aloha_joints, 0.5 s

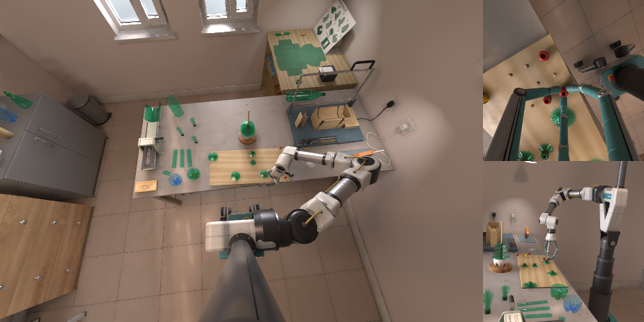R joints 85 63 -122 115 -110 59 117, 349 -264 22, 0 0 -100, -53 85 0, 13, tips 0 -12 198, 11 6 199, -12 7 199. Torso joints 415. Base. Camera 42 -14 1155, 37 -2 -93, -7 -100 0
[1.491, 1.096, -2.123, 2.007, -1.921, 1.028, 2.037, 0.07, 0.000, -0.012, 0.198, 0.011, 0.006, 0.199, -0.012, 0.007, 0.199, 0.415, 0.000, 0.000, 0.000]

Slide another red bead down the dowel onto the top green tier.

[1.636, 1.113, -2.092, 2.054, -1.790, 1.145, 1.998, 0.00, 0.000, -0.003, 0.196, -0.001, 0.000, 0.194, 0.001, -0.001, 0.194, 0.414, 0.000, 0.000, 0.000]
